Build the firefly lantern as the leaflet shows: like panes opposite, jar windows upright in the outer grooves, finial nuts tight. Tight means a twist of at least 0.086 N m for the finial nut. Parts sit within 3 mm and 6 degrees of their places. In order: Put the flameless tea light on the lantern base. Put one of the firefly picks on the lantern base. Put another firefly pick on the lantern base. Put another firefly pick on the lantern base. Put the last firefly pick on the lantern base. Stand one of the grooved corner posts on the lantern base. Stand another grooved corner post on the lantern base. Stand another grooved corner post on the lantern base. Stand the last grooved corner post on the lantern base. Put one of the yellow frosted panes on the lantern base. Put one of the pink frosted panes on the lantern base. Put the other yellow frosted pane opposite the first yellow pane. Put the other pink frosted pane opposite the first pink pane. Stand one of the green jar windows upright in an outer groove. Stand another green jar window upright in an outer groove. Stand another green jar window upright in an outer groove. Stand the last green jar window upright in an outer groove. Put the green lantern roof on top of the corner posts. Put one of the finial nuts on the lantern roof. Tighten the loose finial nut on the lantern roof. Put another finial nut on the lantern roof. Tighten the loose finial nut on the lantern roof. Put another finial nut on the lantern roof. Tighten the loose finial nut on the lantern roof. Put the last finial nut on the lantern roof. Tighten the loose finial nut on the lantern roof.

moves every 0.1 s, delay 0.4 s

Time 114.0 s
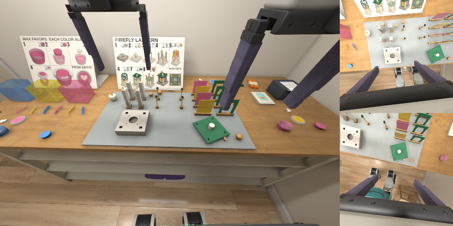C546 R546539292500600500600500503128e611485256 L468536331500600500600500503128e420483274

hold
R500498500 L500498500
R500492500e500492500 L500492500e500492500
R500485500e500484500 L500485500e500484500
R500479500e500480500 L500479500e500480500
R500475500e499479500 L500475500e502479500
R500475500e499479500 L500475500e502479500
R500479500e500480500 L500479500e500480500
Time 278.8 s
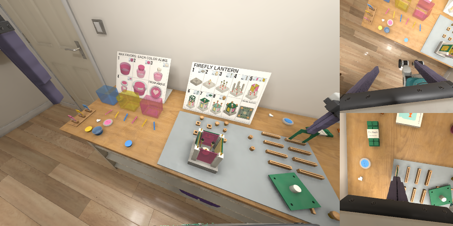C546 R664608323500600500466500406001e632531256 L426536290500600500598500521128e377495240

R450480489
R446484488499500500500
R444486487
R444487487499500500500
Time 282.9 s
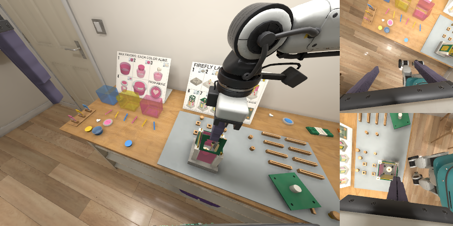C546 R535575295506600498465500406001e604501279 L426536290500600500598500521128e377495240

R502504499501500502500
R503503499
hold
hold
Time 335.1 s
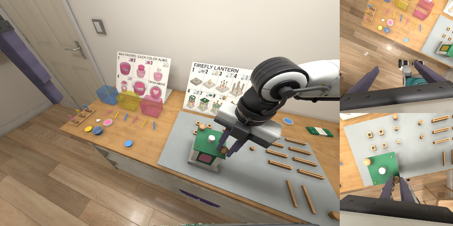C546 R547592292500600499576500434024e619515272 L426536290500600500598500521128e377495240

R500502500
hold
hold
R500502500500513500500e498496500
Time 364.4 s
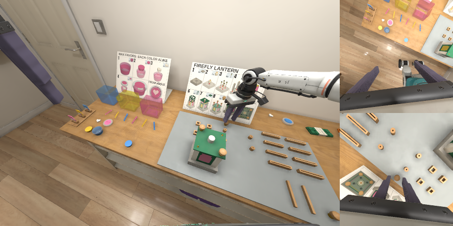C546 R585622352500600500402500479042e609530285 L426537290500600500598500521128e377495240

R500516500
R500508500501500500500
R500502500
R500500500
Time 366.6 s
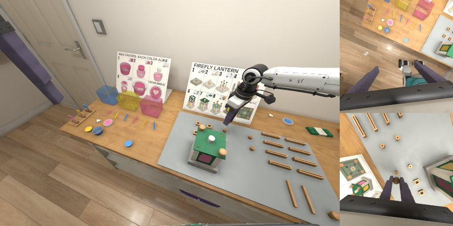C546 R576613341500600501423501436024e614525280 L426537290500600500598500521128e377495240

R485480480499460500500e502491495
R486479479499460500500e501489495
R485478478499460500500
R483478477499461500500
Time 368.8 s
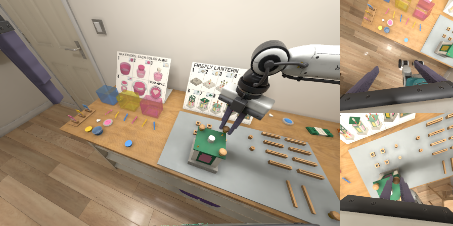C546 R555590313500600500567500426024e618517273 L426536290500600500598500521128e377495240

R498505499
R500505500
R500505500
R500505500
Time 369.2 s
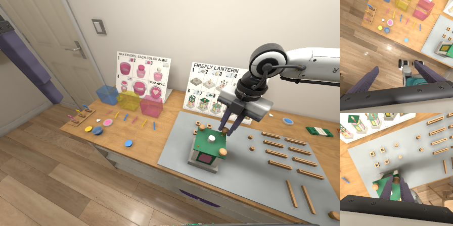C546 R555592312500600500567500426024e618517273 L426536290500600500598500521128e377495240

hold
hold
R500501500500513500500e499496500
R500501500500527500500
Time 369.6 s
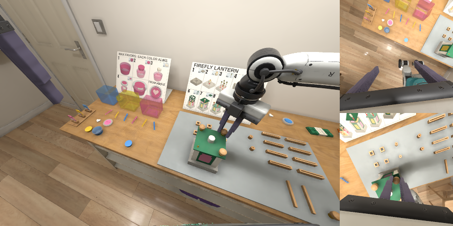C546 R554594312500600500567500426024e618518274 L426536290500600500598500521128e377495240

R500501500501539499500
R500501500501548499500
R501501500500552500500e499495499
R501501500500552500500
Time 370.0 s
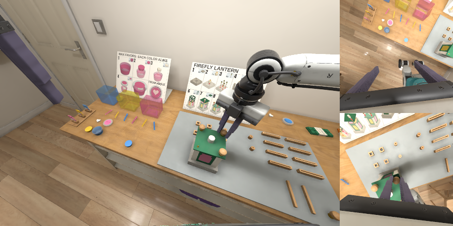C546 R554595312500600500561500421024e618518274 L426537290500600500598500521128e377495240

R500501500500552500500
R500501500500552500500e498496500
R500501500501553500500
R500501500501553500500
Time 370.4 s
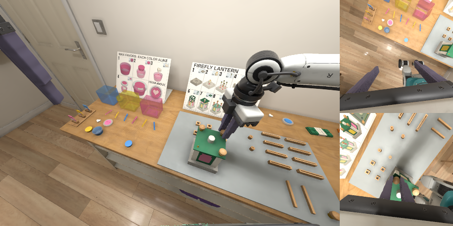C546 R554595312500600500497500400024e618516274 L426537290500600500598500521128e377495240

R500501501500552500500e498495500
R500501501500552500500
R500501501500552500500
R500501501501552500500e498495500
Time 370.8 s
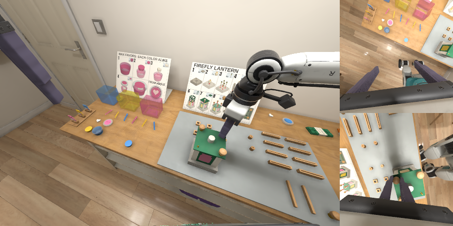C546 R554594312500600500426500433024e617514273 L426537290500600500598500521128e377495240

R500501501501552500500
R500501501500552500500
R500501501500552500500e497494500
R500501500500552500500
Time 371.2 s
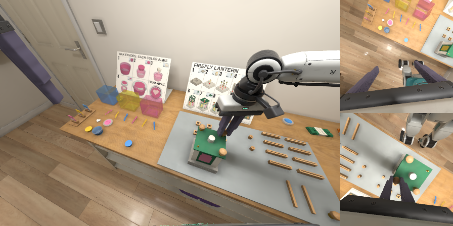C546 R554594312500600500400500507024e617513273 L426536290500600500598500521128e377495240

R500501500500548500500
R500501501500542500500
R500501501500530500500
R500501500501519500500e498495499
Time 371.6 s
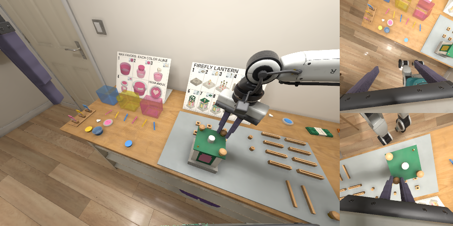C546 R554595312500600500436500577024e616510273 L426537290500600500598500521128e377495240

R501501500501510500500
hold
hold
R500501501500499500510
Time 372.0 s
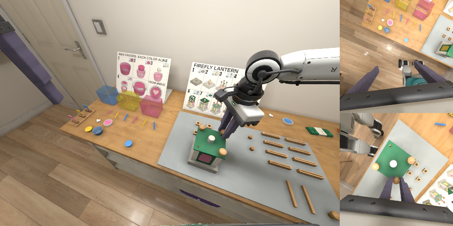C546 R554595312500600500493500600024e615509273 L426537290500600500598500521128e377495240

hold
hold
hold
hold
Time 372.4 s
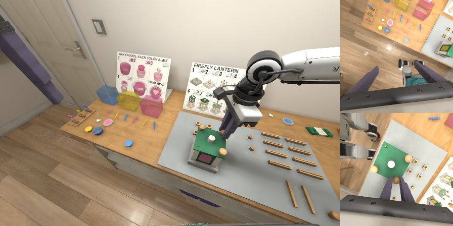C546 R554595312500600500502500600024e615508273 L426537290500600500598500521128e377495240

hold
R500500500500498500500
R500500500500487500500
R500500500500473500500
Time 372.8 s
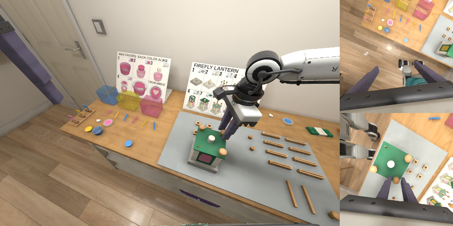C546 R554595312500600500502500600034e615508273 L426537290500600500598500521128e377495240

R500500500500460500500
R500500500500451500500
R501500500500448500500e501503500
R500500500500447500500
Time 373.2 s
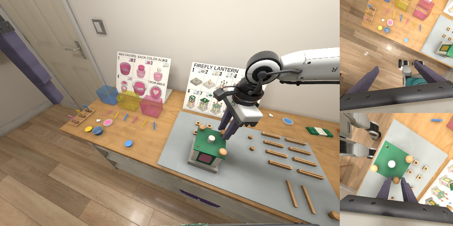C546 R554595312500600500493500600034e615508273 L426537290500600500598500521128e377495240

R499500500500447500500
R500500500500447500500
R501500500500447500500e502504500
R500500500500447500500
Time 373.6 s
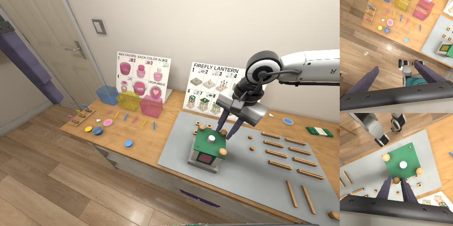C546 R554595312500600500430500572034e616511273 L426537290500600500598500521128e377495240

R500500500500447500500
R500501500500447500500e501503500
R500500500500447500500
R500500500500447500500
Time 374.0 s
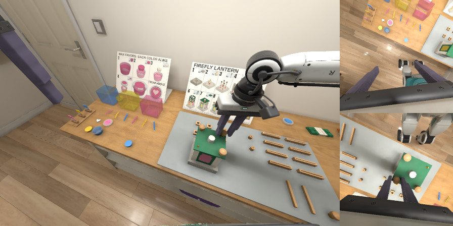C546 R554595312500600500400500498034e617513273 L426537290500600500598500521128e377495240

R500500500500447500500
R500500500500447500500e500502500
R500500500499447500500
R500500500499447500500
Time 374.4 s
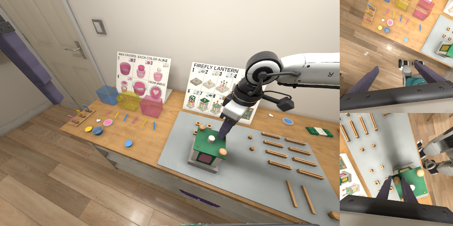C546 R554595312500600500433500426034e617515274 L426537290500600500598500521128e377495240

R500500500500448500500e501503500
R500500500500447500500
R500500500500447500500
R500500500500447500500e501502500
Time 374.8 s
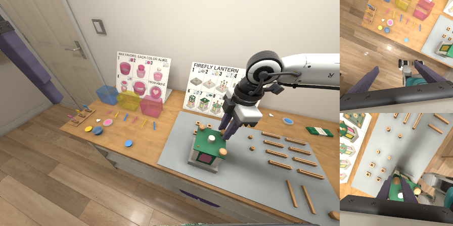C546 R554595312500600500509500400034e618516274 L426536290500600500598500521128e377495240

R500500500500447500500
R500500500500448500500
R500500500500452499500
R500500500500458499500e499500501
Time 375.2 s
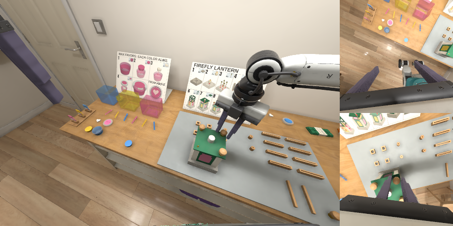C546 R554595312500600500579500438034e618518274 L426536290500600500598500521128e377495240

R500500500500469500500
R500500500500480500500
R500500500500490500500
hold
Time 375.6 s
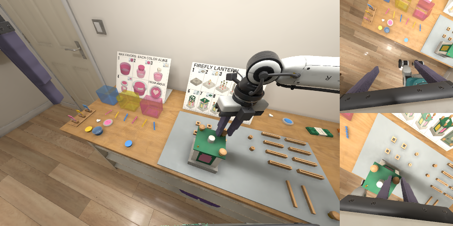C546 R554595312500600500599500512034e619520274 L426537290500600500598500521128e377495240

hold
R500500500500501500482
hold
hold
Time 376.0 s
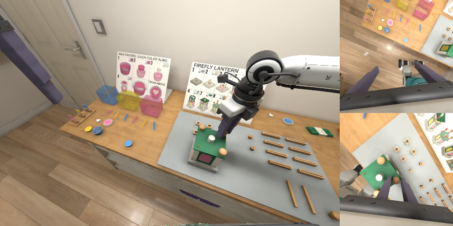C546 R554595312500600500590500545034e618520274 L426536290500600500598500521128e377495240

hold
hold
hold
R500500500500502500500
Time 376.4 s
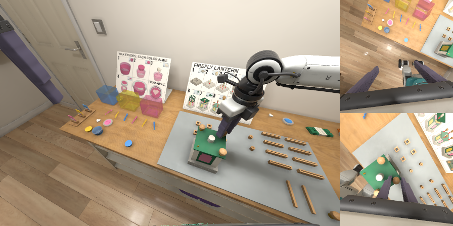C546 R554595312500600500590500544034e619520274 L426536290500600500598500521128e377495240

R500500500500513500500
R500500500500527500500
R500500500500540500500e499495500
R500500500500549500500
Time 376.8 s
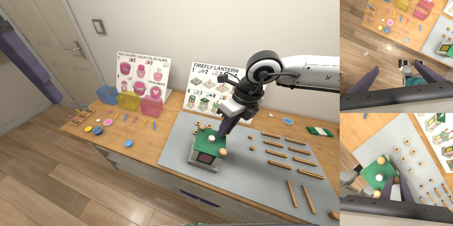C546 R554595312500600500590500544024e619520274 L426536290500600500598500521128e377495240

R500500500500552500500
R501500500500553500500e500497499
R501500500500553500500
R500500500501553500500
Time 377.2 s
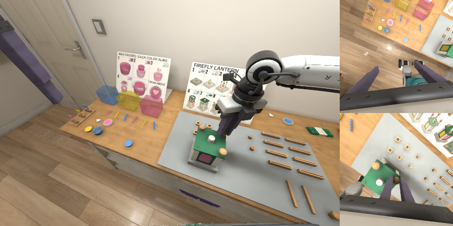C546 R554595312500600500600500507024e618519274 L426536290500600500598500521128e377495240

R500501500501554500500e499495499
R500501501501554500500
R500501501500553500500
R500501501501553500500e500496499
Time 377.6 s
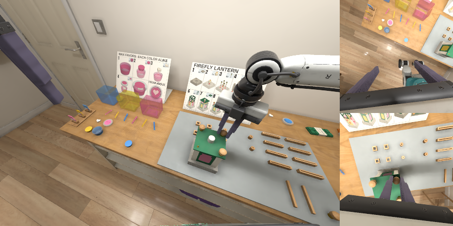C546 R554595312500600500574499432024e618518274 L426537290500600500598500521128e377495240

R500501500501553500500
R500501500501553500500
R500501501501554500500e499495499
R500501501501554500500
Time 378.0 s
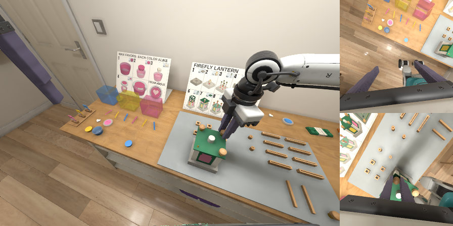C546 R554595312501600499500499400024e618517274 L426537290500600500598500521128e377495240

R500501501501553500500
R500501501501553500500e499495499
R500501501501553500500
R500501501500553500500
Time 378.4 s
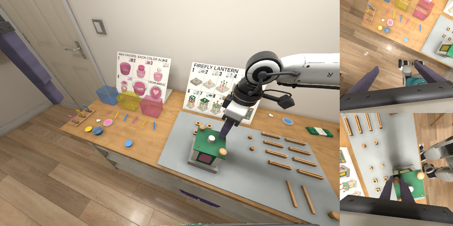C546 R554595312500600500427500432024e617515274 L426537290500600500598500521128e377495240

R501501501500553500500e498494499
R501501500500554500500
R500501500500554500500
R500501501501552499500
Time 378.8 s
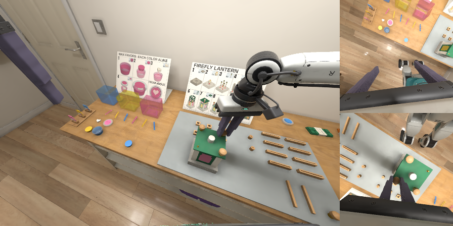C546 R554595312500600500400500507024e617513274 L426537290500600500598500521128e377495240

R500501501500548500500e497493500
R500501500500543500500
R501501500501532500500
R501501500500520500500
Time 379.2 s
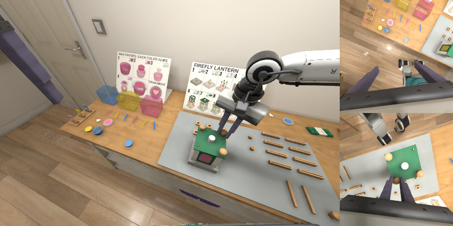C546 R554595312500600500438500578024e616511273 L426536290500600500598500521128e377495240

R500501501500509500500
hold
hold
hold
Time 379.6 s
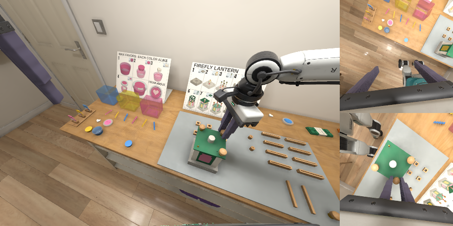C546 R554595312500600500496500600024e615509273 L426537290500600500598500521128e377495240

R501501500500500500510
hold
hold
R500501500
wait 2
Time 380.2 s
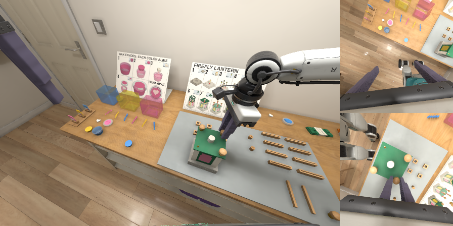C546 R554595312500600500505500600024e615508273 L426537290500600500598500521128e377495240

R500499500501492500500
R500499500500480500500
R500500500500467500500
R500501500500455500500e500503501
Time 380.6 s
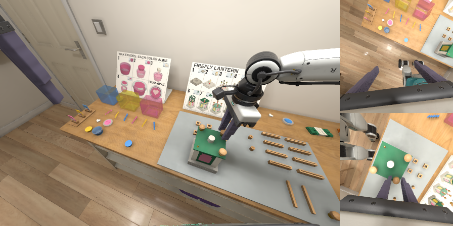C546 R554595312500600500505500600034e615509273 L426537290500600500598500521128e377495240

R500500500500448500500
R500499500500447500500
R500500500500447500500
R500500500500447500500e500503501
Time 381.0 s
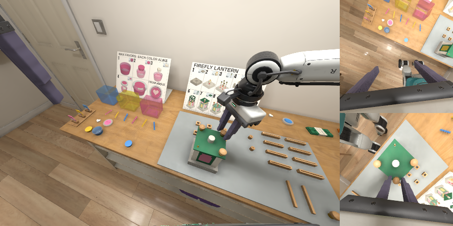C546 R554595312500600500467500594034e616510273 L426537290500600500598500521128e377495240

R501501500500447500500
R500500500500446500500
R500500500500446500500
R500500500500447500500e501502500
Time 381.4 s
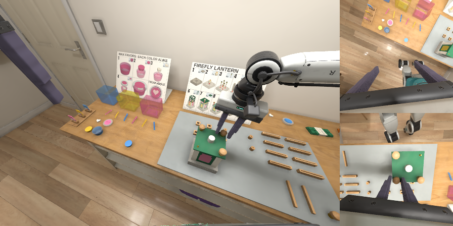C546 R554595312500600500409500540034e617512273 L426536290500600500598500521128e377495240

R500500500500447500500
R500500500500447500500
R500500500499447500500
R500500500500447500500e499502501
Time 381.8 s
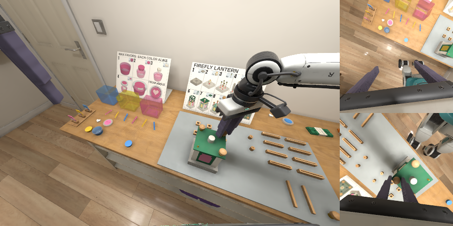C546 R554595312500600500408500460034e617514273 L426537290500600500598500521128e377495240

R500500500500447500500
R500500500500446500500
R500500500500447500500
R500500500500447500500e500501500
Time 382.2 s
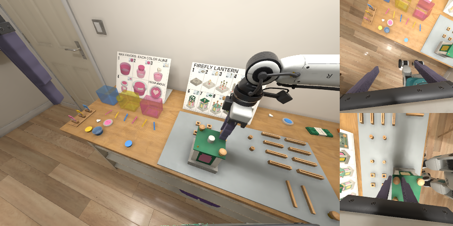C546 R554595312500600500467500406034e618516274 L426537290500600500598500521128e377495240

R500500500500447500500
R500500500500447500500
R500501500499447499500
R500500501500446499500e500501501
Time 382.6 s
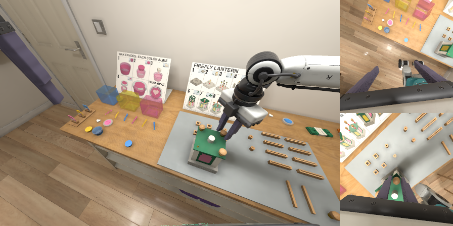C546 R554595312500600500546500411034e618518274 L426537290500600500598500521128e377495240

R500500501500449500500
R500500500500454500500
R500500500500463500500
R500500500500475500500e498499501
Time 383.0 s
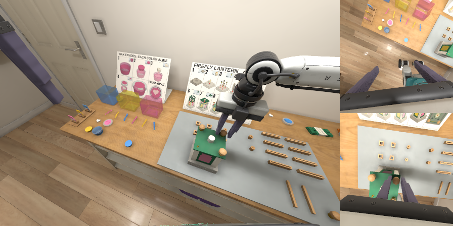C546 R554595312500600500596500474034e618519274 L426537290500600500598500521128e377495240

R500500499500486500500
R500500500500494500500
R500500500
hold
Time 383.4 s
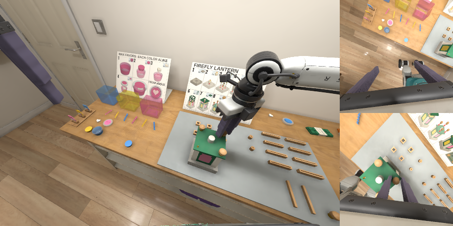C546 R554595312500600500593500536034e619521274 L426537290500600500598500521128e377495240

hold
R500500500500500500482
hold
hold
hold
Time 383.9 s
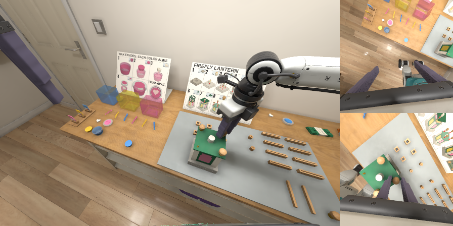C546 R554595312500600500590500544034e619520274 L426537290500600500598500521128e377495240

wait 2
R500500500500508500500
R500500500500520500490
R500500500500533500500
R500500500500545500500e499496500
